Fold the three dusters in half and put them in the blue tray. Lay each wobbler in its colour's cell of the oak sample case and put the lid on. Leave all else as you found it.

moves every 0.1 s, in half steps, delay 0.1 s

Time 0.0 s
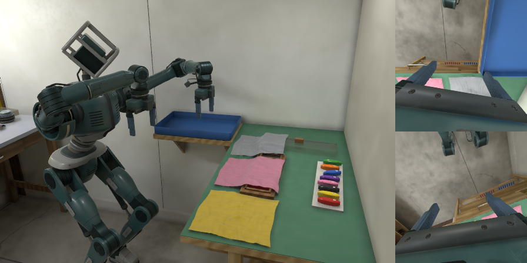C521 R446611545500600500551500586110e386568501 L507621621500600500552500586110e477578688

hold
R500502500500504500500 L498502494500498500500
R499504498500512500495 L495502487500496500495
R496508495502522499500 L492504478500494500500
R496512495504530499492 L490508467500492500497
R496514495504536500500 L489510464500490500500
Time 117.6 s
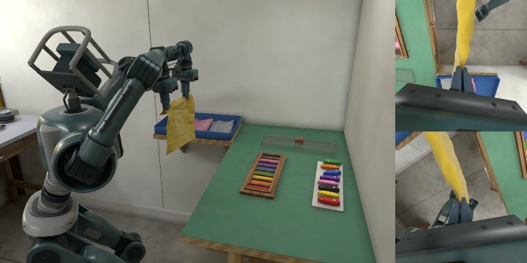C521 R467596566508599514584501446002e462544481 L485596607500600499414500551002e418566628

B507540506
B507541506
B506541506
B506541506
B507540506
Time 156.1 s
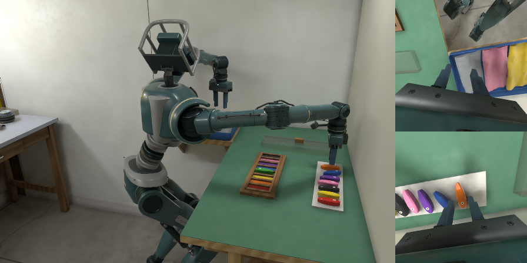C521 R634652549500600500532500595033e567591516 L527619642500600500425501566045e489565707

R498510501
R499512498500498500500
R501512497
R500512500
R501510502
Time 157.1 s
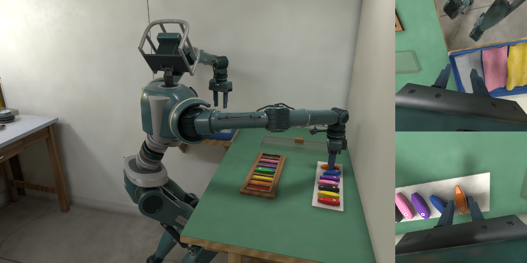C521 R634658549500600500531500595033e567594516 L527619642501600500425501566045e489565707

R500512500
R500510500
hold
R500502500
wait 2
R500500500500500500497
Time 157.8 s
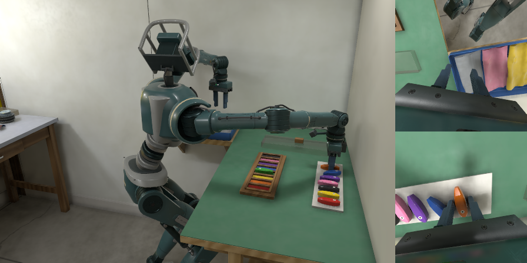C521 R634660549500600500531500595033e567595516 L527619642501600500425501566045e489565707

hold
R500500500500500500497
hold
R500500500500500500497
hold
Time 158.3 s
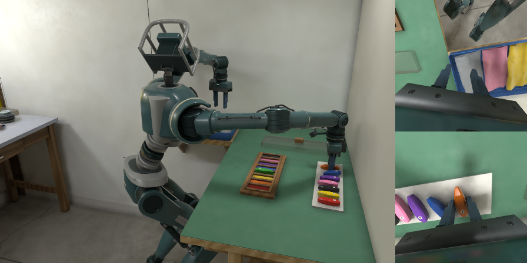C521 R634660549500600500531500595027e567595516 L527619642501600500425501566045e489565707

R500500500500500500497
hold
R500500500500500500497
hold
hold
R500500500500500500497
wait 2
R500488500
R500476500
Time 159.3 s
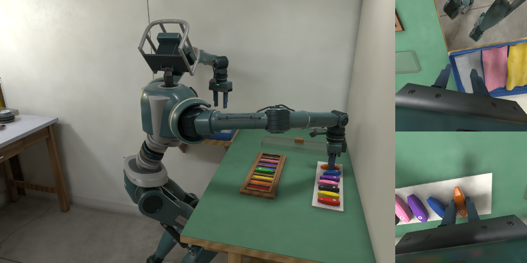C521 R634660549500600500531500595022e567594516 L527619642501600500425501566045e489565707

R500464500
R499456498
R495452498
R485454495
R456464486e474474454
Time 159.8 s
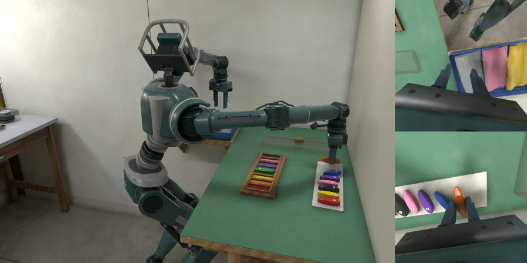C521 R633649549500600500531500595022e566590514 L527619642500600500425501566045e489565707

R430476477500502500500e458476428
R415488472
R410496472500502500500
R410498470
R410498470500502500500
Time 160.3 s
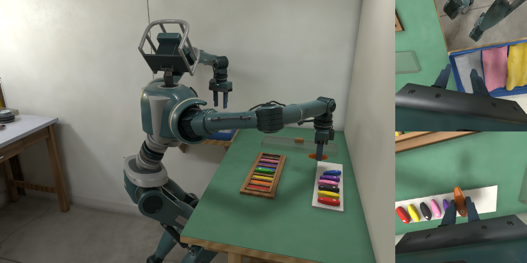C521 R613645542501600500532500595022e552588493 L527619642500600499425501566045e489566707

R408498470
R408500470
R407500469501502502500
R409498468
R410498470498502501500
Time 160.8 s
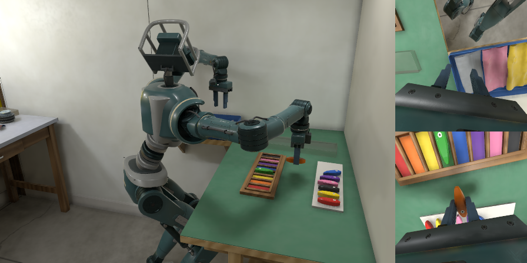C521 R591645535501600500533500594022e539595480 L527619642500600499425501566045e489566707

R410498470498504501500
R410500470
R410502470e429562475
R419508473501502502500e431560481
R434518478e435542486
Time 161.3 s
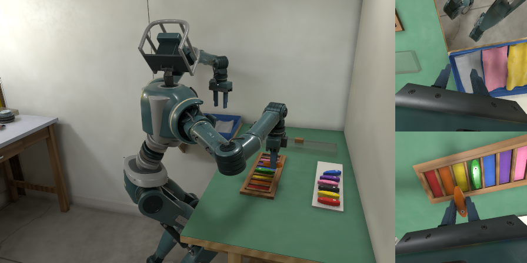C521 R567645527501600500535500594022e521610470 L527619642500600499425501566045e489565707

R460530485e454516492
R483536494498500501500e475500496
R496532500e486498497
R500522500
R500512500
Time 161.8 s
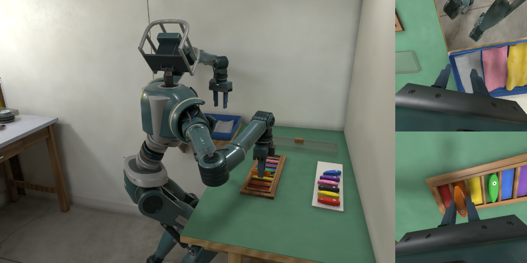C521 R558652524500600500536500593022e509615468 L527619642501600500425501566045e489565707

R500504500
hold
hold
R500502500
R500506500
R500508500
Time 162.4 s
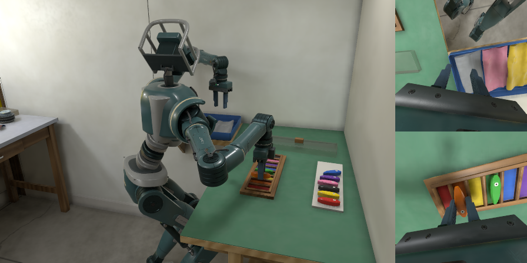C521 R558654524500600500536500593022e509615468 L527619642500600500425501566045e489565707

R498510501
R498510501
R500510500
R501508502501500502500
R500508500
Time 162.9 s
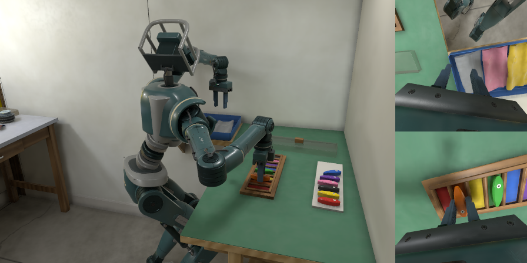C521 R558656524500600500536500593022e508615468 L527619642501600500425501566045e489565707

R500508500
hold
hold
hold
R500498500500500500508
hold
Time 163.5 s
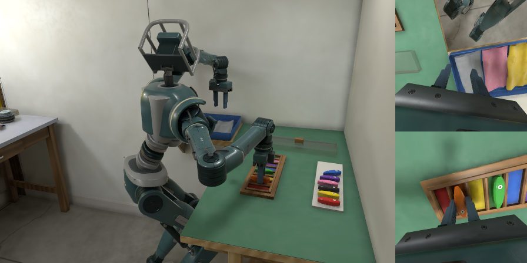C521 R558658524499600500536500593022e508615468 L527619642501600500425501566045e489565707

hold
hold
hold
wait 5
R500490500
R500478500
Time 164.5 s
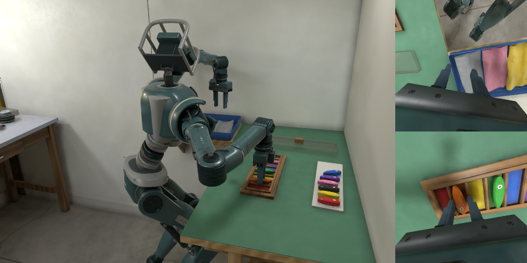C521 R558657524499600500536500593030e509615468 L527619642501600500425501566045e489565707

R500464500
R507456502
R526458505500496500500
R548466510500492500500
R573480513500488500500
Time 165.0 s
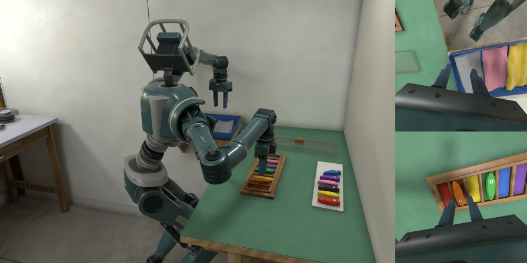C521 R560648524500600500535500594030e513612468 L527619642501600500425501566045e489565707

R591492515500484500500
R598500517500482500500
R601500518500482500500
R601502518500482500500
R601502518499484498500
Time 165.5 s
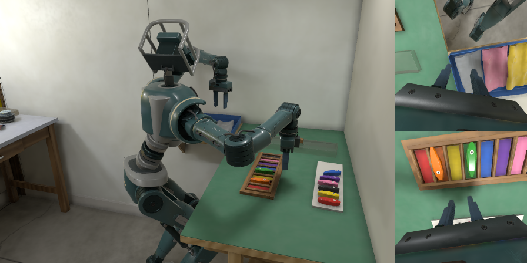C521 R586645529499600500520500598030e535599477 L527619642501600500425501566045e489565707

R599502519501484497500e562464547
R599500519501482497503e560464552
R600498516499482498500
R600502516500482500500
R600504516500482500500
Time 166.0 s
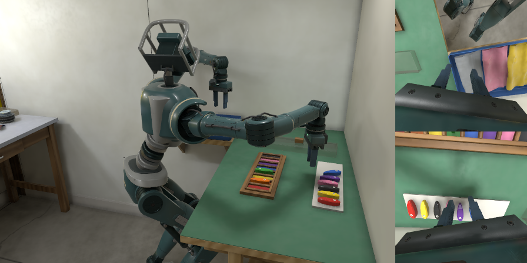C521 R613645534500600500504500600033e553591493 L527619642501600500425501566045e489565707

R595506516499484498500
R573516511499488498500
R547528506499492498500
R524530502
R508524499
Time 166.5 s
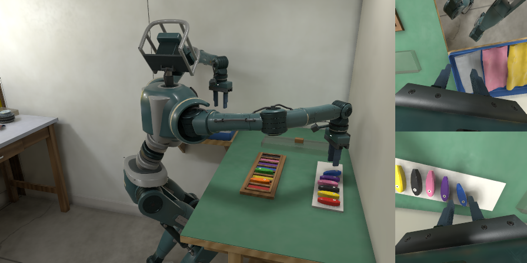C521 R632649537500600500493500600033e563593507 L527619642501600500425501566045e489565707

R499514498
hold
hold
hold
R500502500
R500506500501498502500
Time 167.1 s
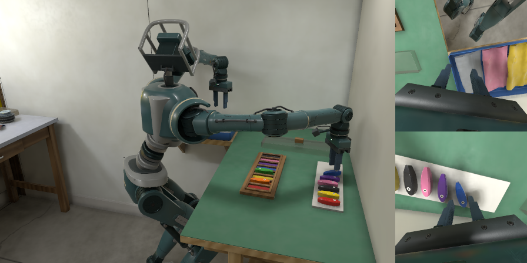C521 R632651537501600499493501600033e563593507 L527619642501600500425501566045e489565707

R498510501
R498510501502496499500
R498510501
R498510501500498500500
R498510501
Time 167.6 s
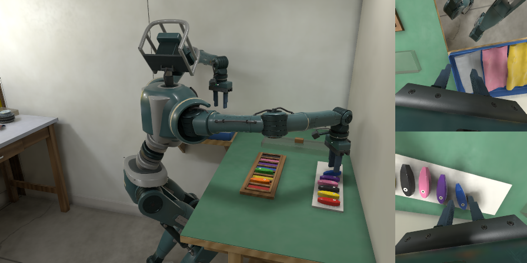C521 R632654537500600500490500600033e563594506 L527619642501600500425501566045e489565707

R500510500
R500510500
R500510500
R500510500
R500510500
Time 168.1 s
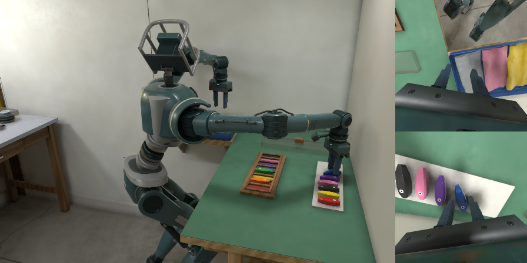C521 R632656537500600500490500599033e563595506 L527619642501600500425501566045e489565707

R500510500
R500510500
R500512500
R500512500
R500508500
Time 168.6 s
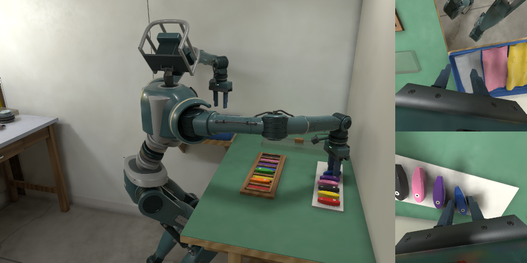C521 R632659537500600500490500599033e563596506 L527619642501600500425501566045e489565707

hold
hold
R500500500500498500497
hold
R500500500500500500497
R500500500500500500497
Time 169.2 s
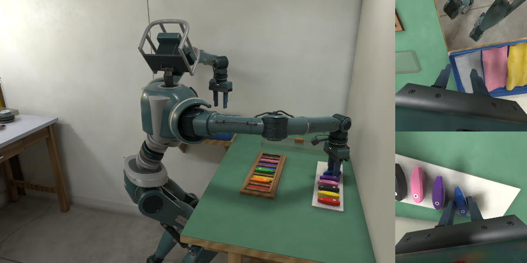C521 R632660537500600500489500599028e563597506 L527619642501600500425501566045e489565707

R500500500500500500497
R500500500500500500497
R500500500501500502497
R500500500501500502497
R500500500500500500497
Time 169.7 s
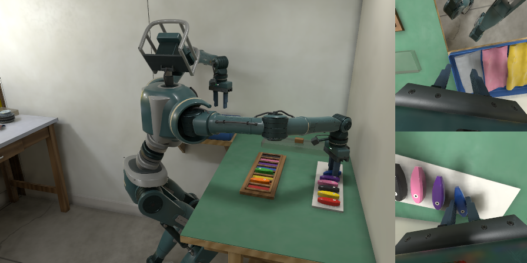C521 R632660537499600500489500599022e563597507 L527619642501600500425501566045e489565707

hold
R500500500500500500497
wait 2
R500490500
R500478500
R500464500e498480501
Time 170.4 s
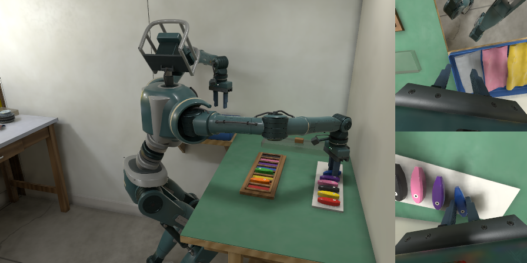C521 R632659537499600500489500599022e563596507 L527619642500600500425501566045e489565707

R500458500
R496454501
R486456503500502500500
R462464508500508500500
R438472517499514498500
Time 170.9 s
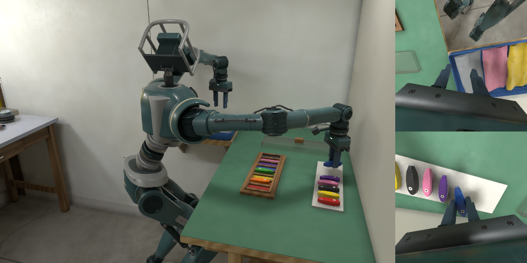C521 R630649538500600500490500599022e562592506 L527619642500600500425501566045e489566707

R422484519499518498500
R415494519500520500500
R411498520501520502500
R411498520501520502500
R412498522500520500500e468504465
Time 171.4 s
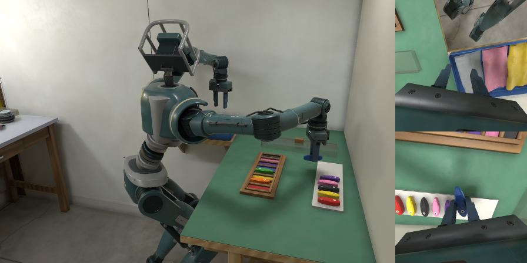C521 R610645542500600500506500600022e553591493 L527619642500600500425501566045e489566707

R412498522500518500500e469502469
R412498522500518500500e473506474
R411500520501520502500e474508476
R411500520501520502500
R413500520501518502500
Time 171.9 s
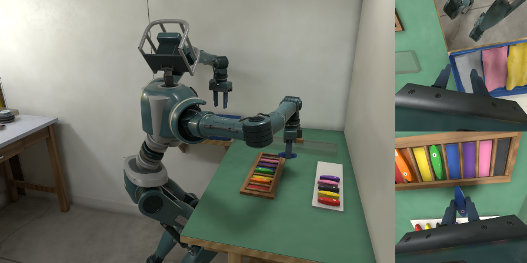C521 R586644548501600500523500597022e544593484 L527619642500600500425501566045e489565707

R426510519501516502500
R444520515500514500500
R467530508
R486534503
R498532501501500502500
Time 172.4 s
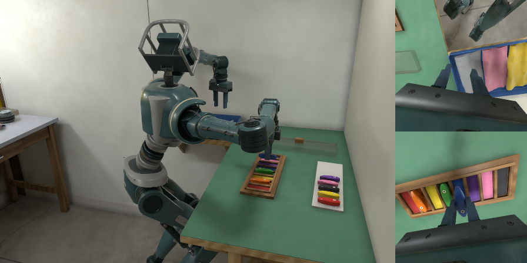C521 R569649552501600500536500593022e541596481 L527619642501600500425501566045e489565707

R500522500
R500512500
hold
hold
hold
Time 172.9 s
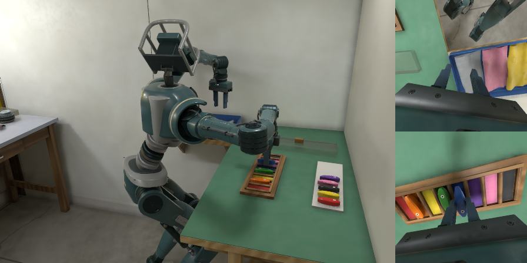C521 R569654552500600500536500593022e541597481 L527619642501600500425501566045e489565707

R500502500
R500506500
R500508500
R499508498
R499510498
R500510500
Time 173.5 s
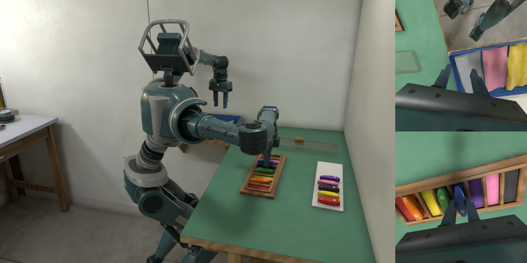C521 R568656552500600500536500593022e541597481 L527619642501600500425501566045e489565707

R501510502
R500508500
R500506500
hold
hold
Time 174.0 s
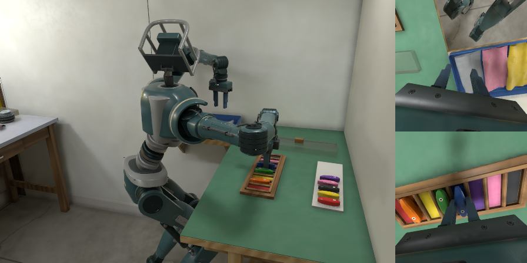C521 R569657552500600500536500593022e541598481 L527619642501600500425501566045e489565707

R500500500
hold
R500500500500500500508
hold
R500498500
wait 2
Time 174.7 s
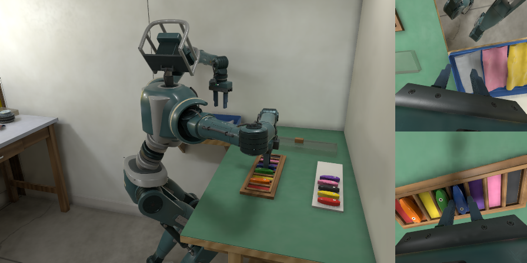C521 R569657552500600500536500593030e541598481 L527619642501600500425501566045e489565707

hold
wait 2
R500490500
R500478500
R502466499
R506460498
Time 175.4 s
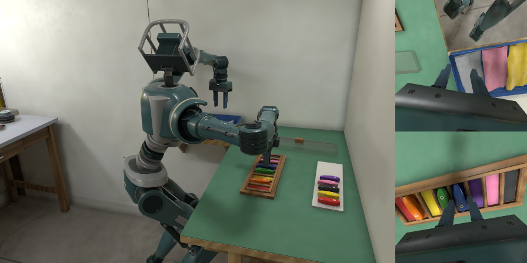C521 R568654552500600500536500593030e541597481 L527619642501600500425501566045e489565707

R522458490500498500500
R542464480
R564480472499496503500e503486503
R581494465
R588500461500496500500
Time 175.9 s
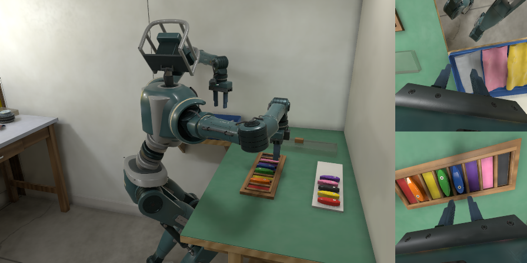C521 R579646547499600500534500594030e541595482 L527619642501600500425501566045e489565707

R587502459500496500500
R588502461499496498500
R590500462499496498503
R590500460500496500500
R590502460500496500500
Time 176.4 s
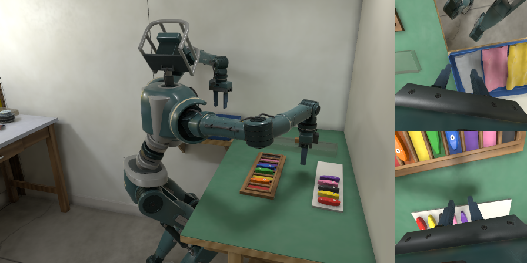C521 R603645537499600500530500595033e546593486 L527619642501600500425501566045e489565707

R588504461499494498500
R585506464499494498500
R564516472
R541528483
R518530491
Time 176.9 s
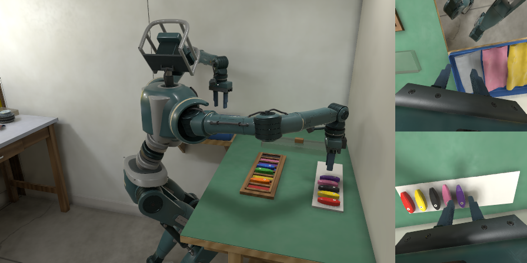C521 R624648527499600500527500596033e555592495 L527619642501600500425501566045e489565707

R506522498
R500512500
hold
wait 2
R500502500
R500508500
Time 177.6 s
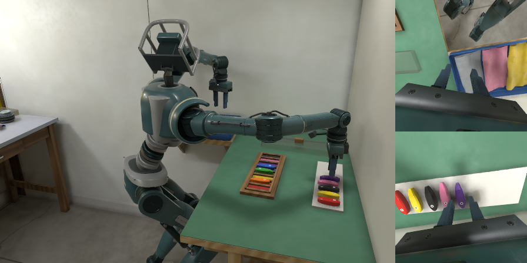C521 R625652527500600500527500596033e556594496 L527619642501600500425501566045e489565707

R498512501500502500497
R497512499500504500500
R497510499
R500512500
R500512500
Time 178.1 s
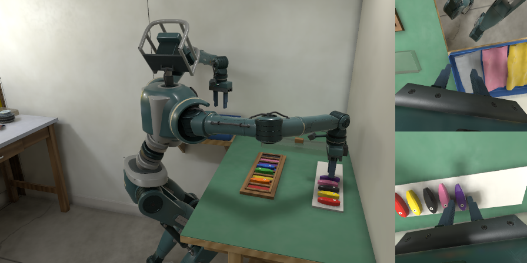C521 R625654527500600500529500596030e556595496 L527619642501600500425501566045e489565707

R500510500e503496503
R500510500
R501510502
R500512500
R500512500
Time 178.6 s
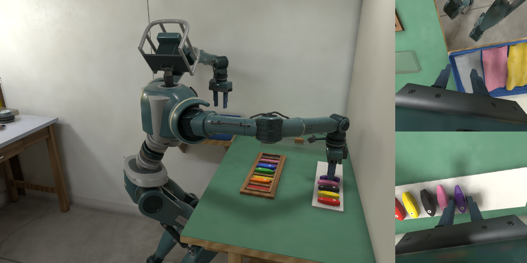C521 R625658527500600500529500596030e556595496 L527619642501600500425501566045e489565707

R500510500
R500510500
R500508500
hold
R500502500
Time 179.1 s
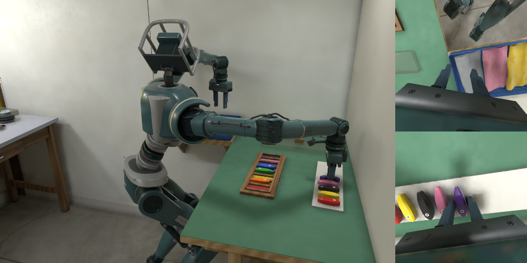C521 R625660527500600500529500596030e556596496 L527619642501600500425501566045e489565707

hold
hold
R500500500500502500497
hold
R500500500500500500497
hold
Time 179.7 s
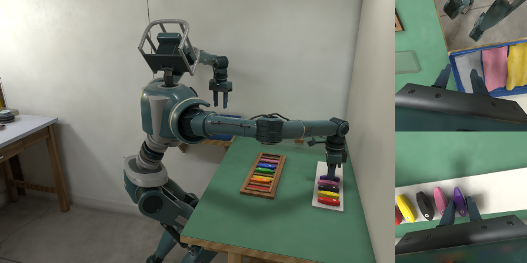C521 R625660527500600500529500596024e556596496 L527619642501600500425501566045e489565707

R500500500500500500497
hold
R500500500500500500497
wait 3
R500490500500500500497
R500478500
R500466500
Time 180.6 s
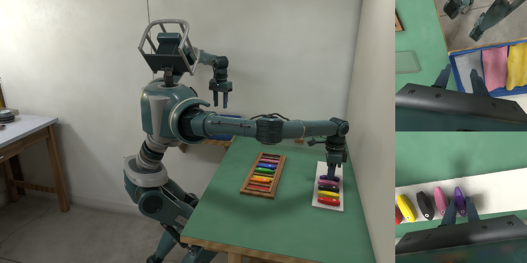C521 R625659527500600500529500596022e556595496 L527619642500600500425501566045e489565707

R500458500
R497454503
R490456508
R471462519
R451470533498502501500
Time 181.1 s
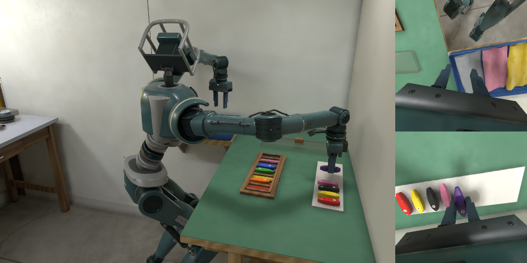C521 R624649528500600500529500596022e555593496 L527619642500600500425501566045e489565707

R434484542
R428494546500502500500
R426498549500504500500e480496480
R426498549
R425498550501502502500
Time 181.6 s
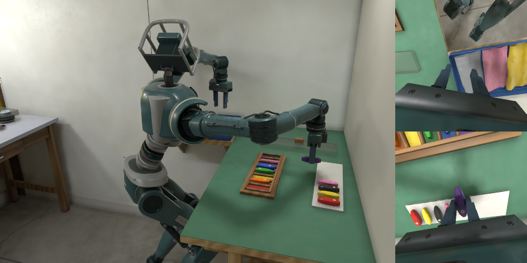C521 R607645538500600499531501595022e550592489 L527619642500600500425501566045e489565707

R425500550503504501500
R425498550
R426498549500502500500
R426498549
R428500548501502502500e505486507
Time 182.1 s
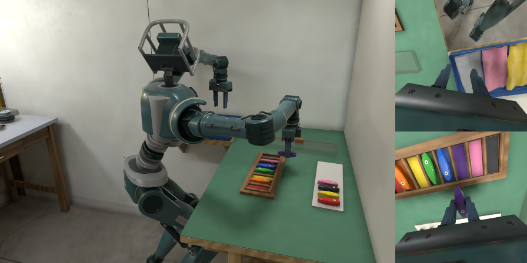C521 R587644552500600499534500594022e547592487 L527619642500600500425501566045e489565707

R438510540
R452520531501502502500
R473530519
R490534508
R498530501
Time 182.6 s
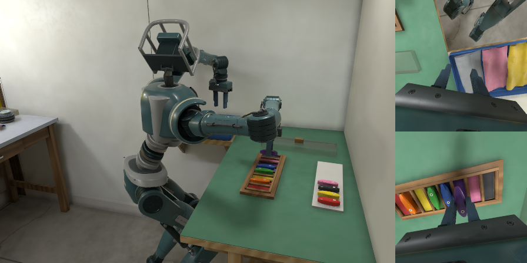C521 R572649561499600499535501594022e550591490 L527619642500600500425501566045e489565707

R500522500
R500512500
hold
hold
hold
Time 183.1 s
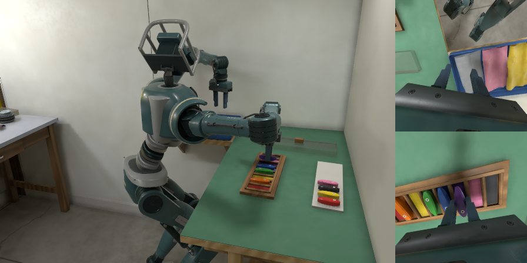C521 R572653561499600499535501594022e550592490 L527619642501600500425501566045e489565707

R500502500
R502506499501502497500
R502508499
R500510500
R500510500
R500510500
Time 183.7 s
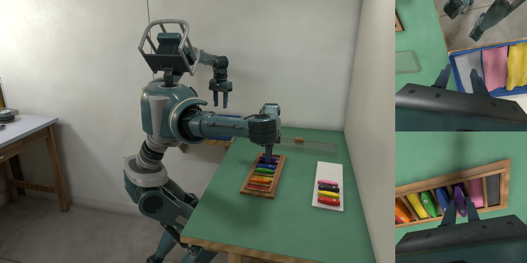C521 R572656561500600500536500593022e550593489 L527619642501600500425501566045e489565707

R500510500
R500510500
R500506500
hold
hold
